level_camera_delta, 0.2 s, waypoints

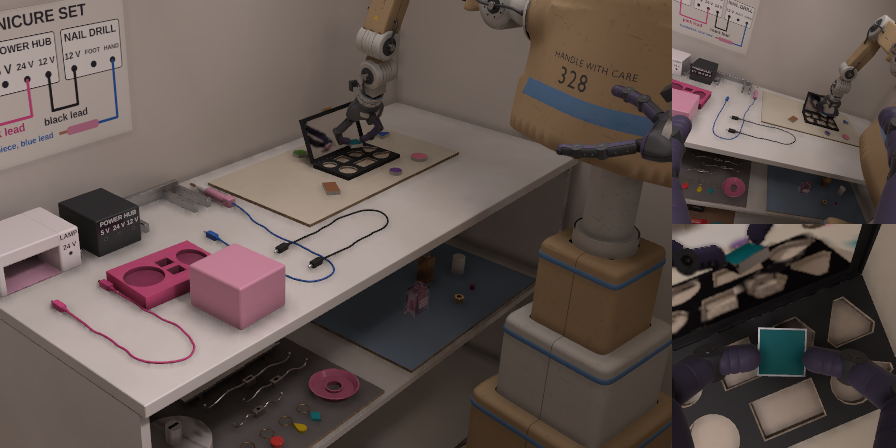R 70 794 2053, -18 90 40, 90 0 43, 26, tips 0 -23 130, 0 19 131. L 387 423 1210, -70 7 71, 64 -38 66, 126, tips 0 75 146, 0 -74 147. Base. Camera 845, 1 45 90, 100 -3 0

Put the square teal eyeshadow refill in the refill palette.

R480505483499469500485t500504498i500494497 L500500500500500500500 B500500500
